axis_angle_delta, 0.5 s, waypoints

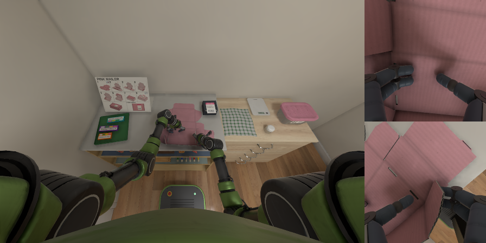R 466 -135 891, 25 -1 -97, -66 -73 -16, 40, tips 0 -29 129, 12 29 131, -12 28 131. L 571 53 864, 1 1 -100, -2 -100 -1, 39, tips 0 28 129, 12 -28 130, -12 -28 130. Base. Head 0 57. Camera 98 1 1753, 54 0 -84, 0 -100 0

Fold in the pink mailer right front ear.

right position: 2.3 3.3 1.0; rotation: -0.25 0.01 0.97 22.8; gripper: 4.0; thumb: 0.0 0.0 0.0; index: 0.0 -0.2 -0.1; middle: 0.0 0.0 0.0
left position: -0.2 0.0 -1.1; rotation: 0.94 0.27 0.19 1.5; gripper: 5.2; thumb: 0.0 1.4 0.6; index: 0.0 0.1 0.1; middle: 0.0 0.0 0.0
base: 0.0 0.0 0.0
head: 0.1 0.0
